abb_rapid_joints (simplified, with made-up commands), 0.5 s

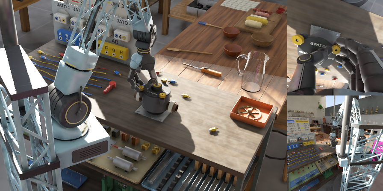R joints -10 22 20 126 -13 34 -95, 511 235 973, 0 0 -100, -69 72 0, 21, tips 0 -20 175, 30 11 175, 0 24 179, -30 12 175. Torso joints 519. Base. Camera -321 -1158 2010, 43 71 -56, 87 -50 4
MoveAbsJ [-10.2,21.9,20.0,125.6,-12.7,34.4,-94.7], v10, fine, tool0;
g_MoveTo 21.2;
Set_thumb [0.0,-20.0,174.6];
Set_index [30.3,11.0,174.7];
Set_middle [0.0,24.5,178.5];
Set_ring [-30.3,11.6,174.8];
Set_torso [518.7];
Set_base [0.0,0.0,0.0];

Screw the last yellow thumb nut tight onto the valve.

MoveAbsJ [-23.5,20.7,5.0,126.0,-3.5,33.7,-47.2], v150, fine, tool0;
g_MoveTo 6.2;
Set_thumb [0.0,-7.9,170.7];
Set_index [30.3,11.5,175.8];
Set_middle [0.0,9.0,173.9];
Set_ring [-30.3,11.7,175.6];
Set_base [0.0,0.1,0.0];
